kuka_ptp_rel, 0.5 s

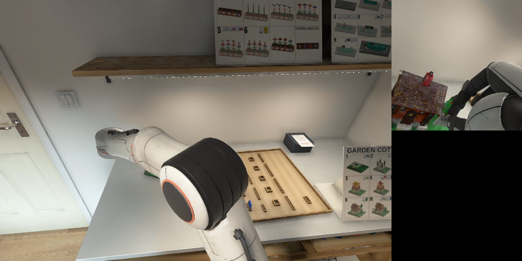R joints -40 26 89 -82 83 86, 667 251 157, 22 -17 -96, 67 -69 28, 0, tips 24 71 172, 31 88 176, 8 52 102, -13 47 96, -28 49 86. Torso joints 417. Base. Camera 30 150 704, 84 -7 -54, -9 -100 0

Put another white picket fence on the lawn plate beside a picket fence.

PTP_REL {A1 -0.21, A2 7.53, A3 -3.53, A4 0.52, A5 2.37, A6 -3.84}
